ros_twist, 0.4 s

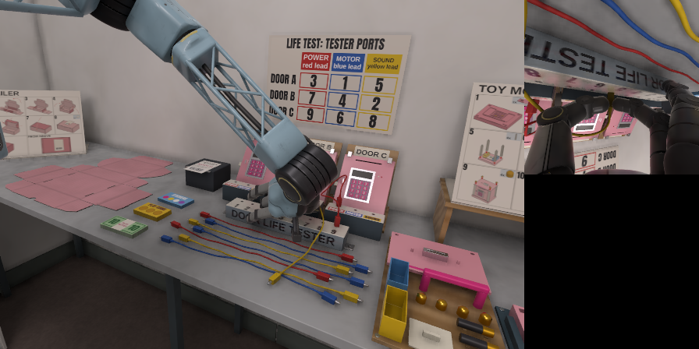R 640 468 57, 19 76 -63, -97 24 0, 4, tips 0 -16 159, 30 93 177, 0 11 161, -30 93 177. Base. Camera 375 -188 402, 27 90 -34, 96 -27 5

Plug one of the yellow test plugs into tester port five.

twist: {linear: {x: 0.000, y: 0.000, z: -0.003}, angular: {x: 0.00, y: 0.00, z: 0.00}}
gripper: {position: 0.008}
thumb: {thumb_x: 0.000, thumb_y: -0.044, thumb_z: 0.023}
index: {index_x: 0.000, index_y: 0.000, index_z: 0.000}
middle: {middle_x: 0.000, middle_y: 0.065, middle_z: 0.040}
ring: {ring_x: 0.000, ring_y: -0.001, ring_z: 0.000}
cmd_vel: {linear: {x: 0.000, y: 0.000}, angular: {z: 0.000}}
